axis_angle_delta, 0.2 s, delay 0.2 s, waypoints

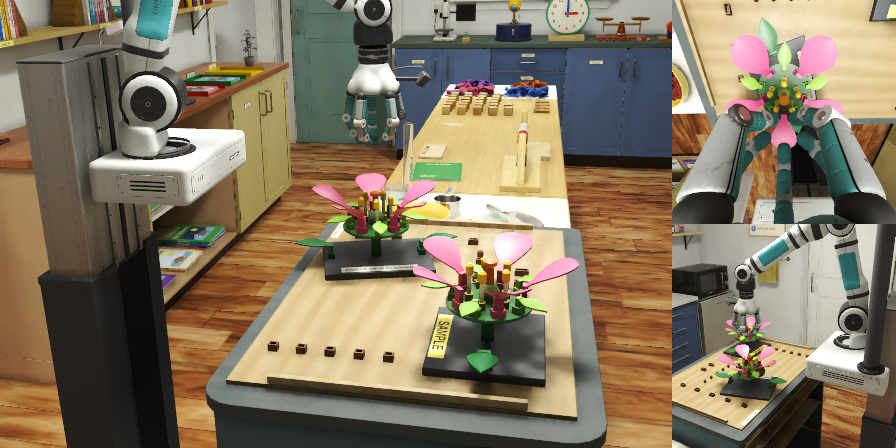R 475 120 278, 0 0 -100, -83 -56 0, 34, tips 0 -25 147, 23 -8 147, 15 20 147, -15 20 147, -23 -8 147. Base. Camera 770 -1396 634, -23 92 -33, 97 23 -3

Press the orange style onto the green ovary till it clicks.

done
